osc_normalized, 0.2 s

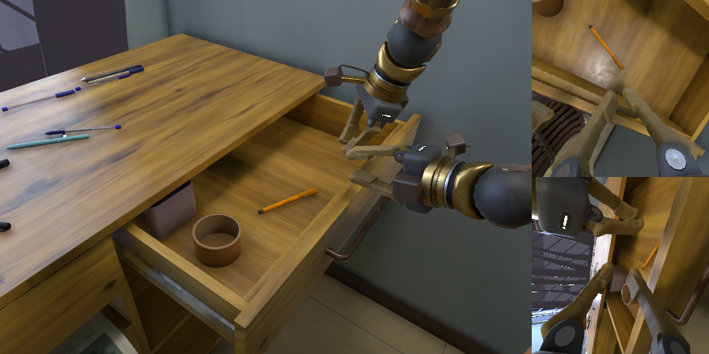R 430 226 175, 78 53 -33, -27 -19 -94, 22. L 529 202 151, 20 22 -96, 98 -5 20, 9. Camera -9 454 522, 77 -14 -62, -16 -99 3

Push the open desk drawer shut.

[0.000, 0.000, 0.000, 0.000, 0.000, 0.000, 0.55, -0.025, -0.143, 0.000, 0.088, -0.057, -0.139, 0.81]
